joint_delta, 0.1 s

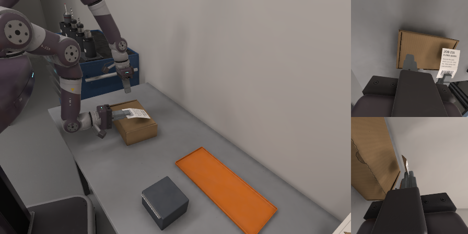R joints -44 73 38 83 32 -96 -83, 463 40 144, 97 22 -10, 10 2 99, 0. L joints 6 39 33 83 21 19 -15, 494 211 164, 13 -11 -99, 19 -97 13, 0. Torso joints 856. Base. Camera 375 -708 683, 32 74 -59, 94 -33 9

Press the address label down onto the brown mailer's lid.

R440528474456560543487499 L495501502497512496499500 B500500500
